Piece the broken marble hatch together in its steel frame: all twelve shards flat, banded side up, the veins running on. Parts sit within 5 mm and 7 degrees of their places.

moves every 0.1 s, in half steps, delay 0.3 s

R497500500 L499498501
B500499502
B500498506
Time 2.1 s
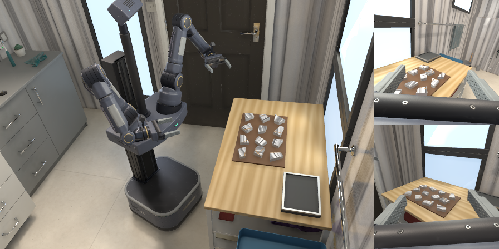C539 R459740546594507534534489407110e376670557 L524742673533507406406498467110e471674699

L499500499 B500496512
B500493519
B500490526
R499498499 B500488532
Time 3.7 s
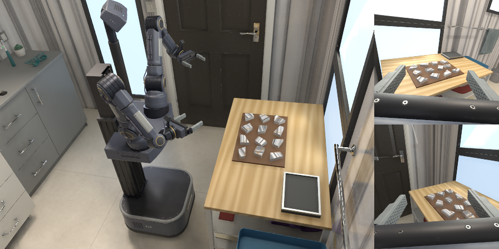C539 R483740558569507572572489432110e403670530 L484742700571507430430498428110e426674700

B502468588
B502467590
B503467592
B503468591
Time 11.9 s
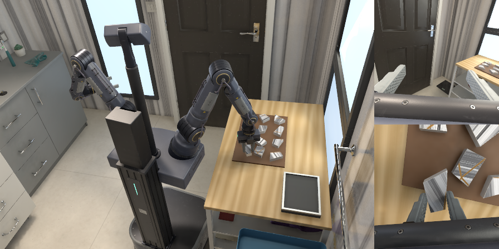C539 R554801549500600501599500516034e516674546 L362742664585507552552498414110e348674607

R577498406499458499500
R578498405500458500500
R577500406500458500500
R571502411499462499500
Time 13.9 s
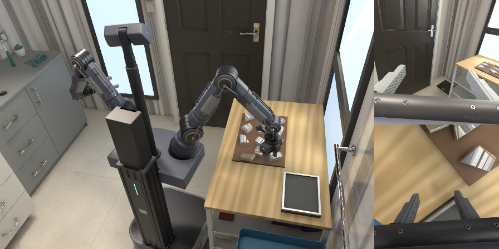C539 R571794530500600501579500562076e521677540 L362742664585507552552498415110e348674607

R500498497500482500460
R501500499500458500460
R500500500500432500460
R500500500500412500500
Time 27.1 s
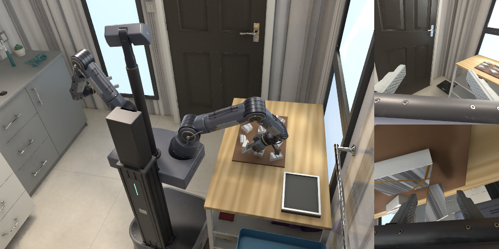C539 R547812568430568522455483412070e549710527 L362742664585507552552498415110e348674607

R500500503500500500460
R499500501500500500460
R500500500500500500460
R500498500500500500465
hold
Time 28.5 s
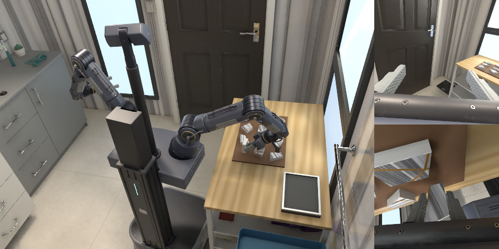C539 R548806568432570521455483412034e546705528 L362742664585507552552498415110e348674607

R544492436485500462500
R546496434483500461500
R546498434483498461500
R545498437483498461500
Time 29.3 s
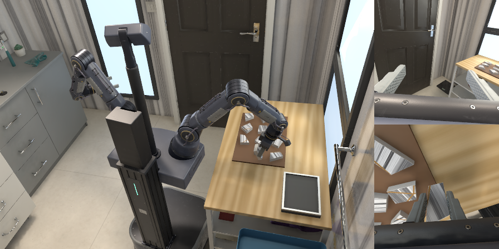C539 R565800544475597503449489415034e529685528 L362742664585507552552498415110e348674607

R541498435482502462500
R543498434479502462500
R544498436481502464500
R545498437481502464500
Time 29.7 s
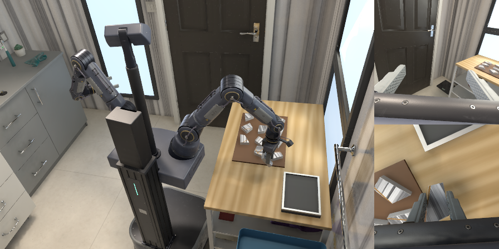C539 R574800530501600490445492417034e524681530 L362742664585507552552498415110e348674607

R543498437481504464500
R540498440481504464500
R532500452484502471500
R526500463485502478500
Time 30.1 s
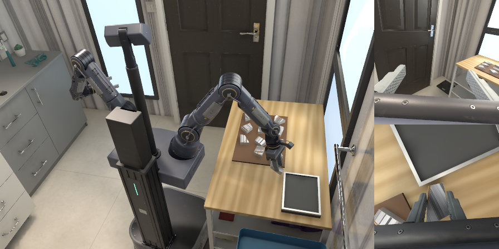C539 R583800517526594476442495419034e524680532 L362742664585507552552498415110e348674607

R520500468487504482500
R518498470490502483500
R522502461487502480500
R528506453486504475500e521526449
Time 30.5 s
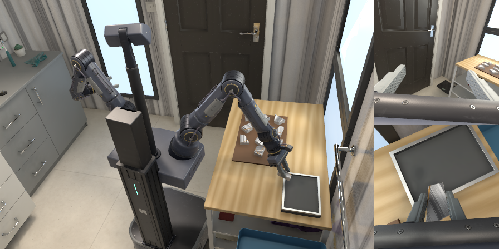C539 R589800509541585466440497420034e528682539 L362742664585507552552498415110e348674607

R530514462487504477500
R521518476492502483500
R510516491
hold
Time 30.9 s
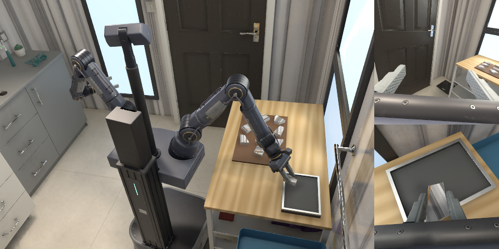C539 R594802501552575458438499422034e532687533 L362742664585507552552498414110e348674607

hold
hold
hold
R497508503
R497516503
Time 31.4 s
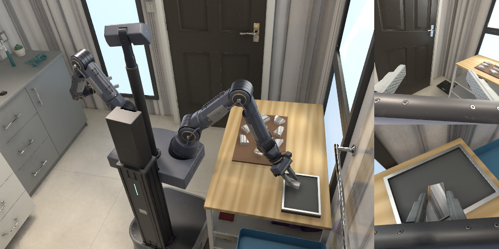C539 R595804499554572457438500422034e534689530 L362742664585507552552498415110e348674607

R499520501
R503516497
R501514499
R500514500
R499512501
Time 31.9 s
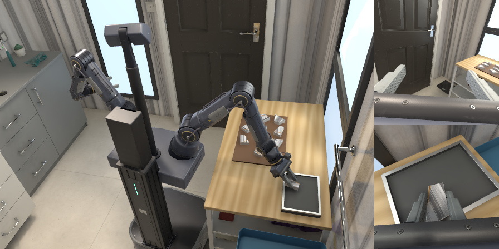C539 R595807500554572457438500422034e537692530 L362742664585507552552498415110e348674607

R497508503
R496504501
R497500500
hold
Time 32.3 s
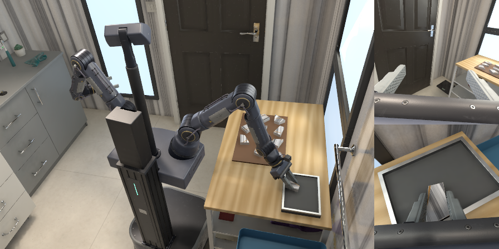C539 R595811500554572457438500422034e538694529 L362742664585507552552498415110e348674607

hold
R500498500500500500511
hold
hold
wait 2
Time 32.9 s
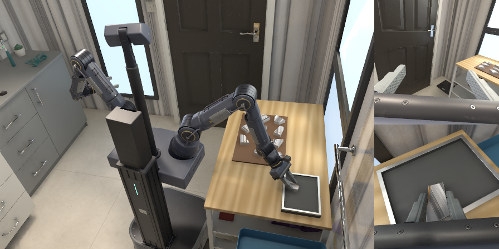C539 R595811500554572457438500422034e539694529 L362742664585507552552498415110e348674607

hold
R499488501
R498464507500498500500
R494448529500494500518
R488446565500490500500
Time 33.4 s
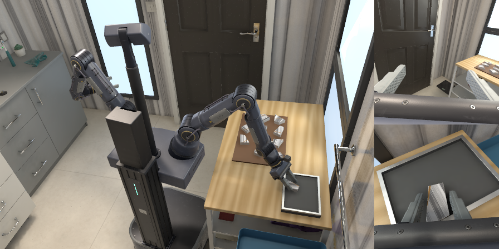C539 R595810500554572457438500422045e538694529 L362742664585507552552498415110e348674607

R484458596501486501500
R482476614501484501500
R480492621503482503500
R480498624503482503500
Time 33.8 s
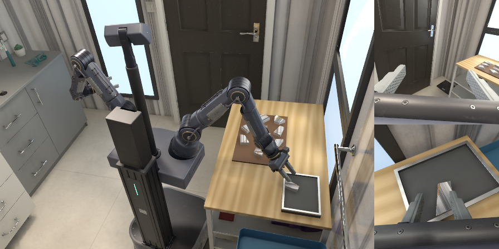C539 R593800514557573462444500417058e531685535 L362742664585507552552498415110e348674607

R481500622501482501500
R482500619500482503500
R480502621501482504500
R481500622503480503500
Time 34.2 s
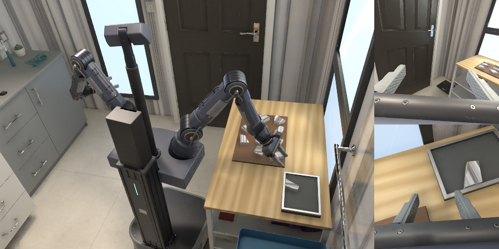C539 R589799540560574470455500411063e530683541 L362742664585507552552498415110e348674607

R481500622501480501500e513510529
R479500622501482501500e515514532
R480500621503482503500
R481498622503482503500
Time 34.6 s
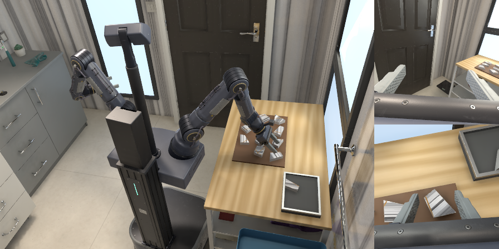C539 R585799562562575478466500406063e532684547 L362742664585507552552498415110e348674607

R481500622500482503500
R480500621500482503500
R480506618500482503500
R480514612501482501500
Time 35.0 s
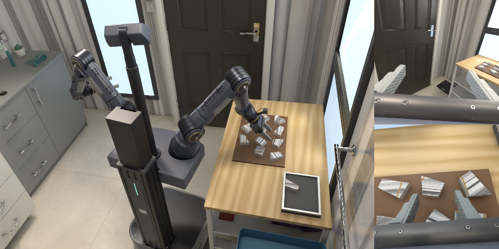C539 R581799587563576486478500402063e535687556 L362742664585507552552498415110e348674607

R484526593501484501500
R490536558501490501500e524540538
R496534525
R498518507
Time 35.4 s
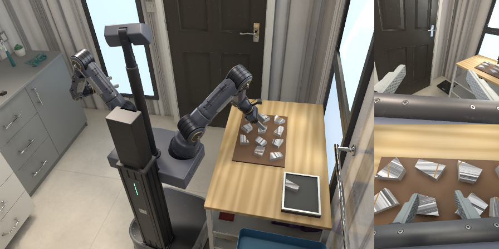C539 R578802609563578493490500400063e538693568 L362742664585507552552498415110e348674607

hold
hold
hold
R514516495
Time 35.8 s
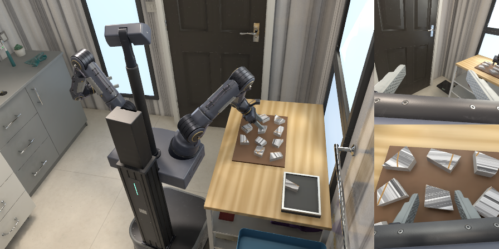C539 R577807613563578495492500400063e541698571 L362742664585507552552498415110e348674607

R526532493
R522536494
R509524498
hold
R499502499
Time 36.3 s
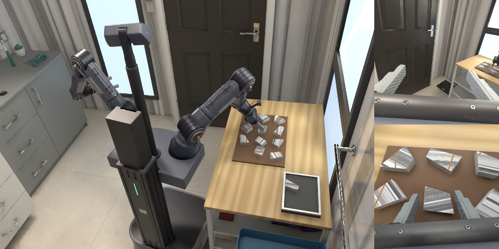C539 R581812612562578495492500400063e543701572 L362742664585507552552498415110e348674607

hold
R499500499500500500460
R499500499500500500460
R499498499500500500460
hold
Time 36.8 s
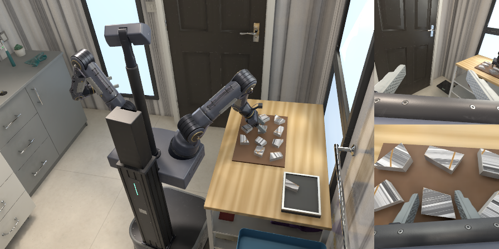C539 R581814612563578495492500400063e544703573 L362742664585507552552498415110e348674607

R501498499500500500460
R501498499500500500490
R500488497501500499490
R499470499501500499490
R499450487500504500500
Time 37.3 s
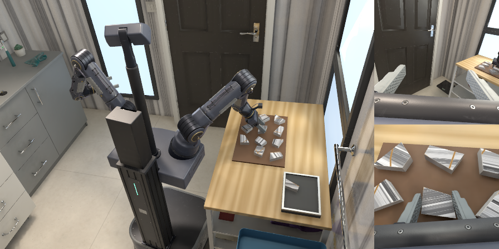C539 R581814613562578494492500400053e544703573 L362742664585507552552498415110e348674607

R502432466500514500500
R504438439500524500500
R507460418500534500500
R507484404500540500500e495484464
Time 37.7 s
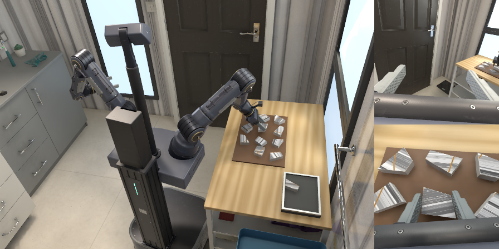C539 R581807611563578493490500401053e540696568 L362742664585507552552498415110e348674607

R508494398500544500500
R508498401500542500500
R506498403500542500500
R506498400500542500500
